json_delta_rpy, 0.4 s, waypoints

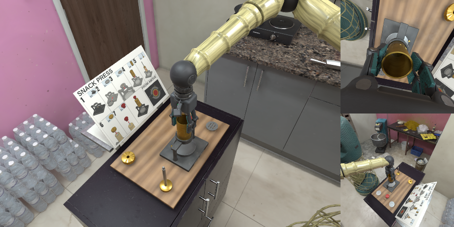R 736 -238 215, 1 0 -100, 92 -39 0, 56. Camera 612 356 901, 20 -66 -72, -97 -23 -5

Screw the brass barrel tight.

{"arm": {"position": {"x": -1.1, "y": -0.7, "z": 0.6}, "rotation": {"roll": -0.1, "pitch": 0.5, "yaw": -48.2}, "grip": 0.40}}
